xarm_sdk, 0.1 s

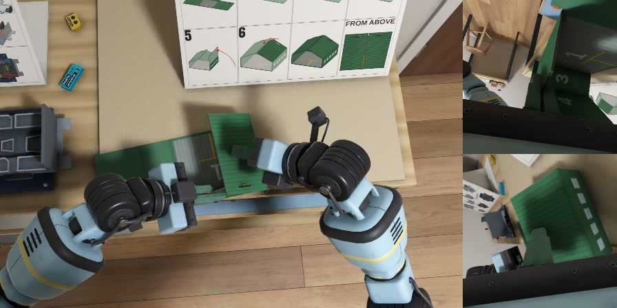R 585 -246 116, 45 60 -66, -19 -66 -73, 0. L 529 -190 76, -2 -79 -61, 100 -1 -2, 2. Base. Camera 380 -163 991, 23 -8 -97, -24 -97 2
right.set_servo_cartesian([585.2, -245.8, 116.1, -132.1, -10.4, -27.8])
right.set_gripper_position(0)
left.set_servo_cartesian([528.9, -189.7, 76.0, -178.1, 52.4, 90.9])
left.set_gripper_position(13)
base.move(0.0, 0.0, 0.0)

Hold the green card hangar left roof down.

right.set_servo_cartesian([584.7, -244.1, 113.4, -132.0, -10.5, -27.8])
right.set_gripper_position(1)
left.set_servo_cartesian([528.8, -189.7, 75.8, -178.1, 52.1, 90.9])
left.set_gripper_position(2)
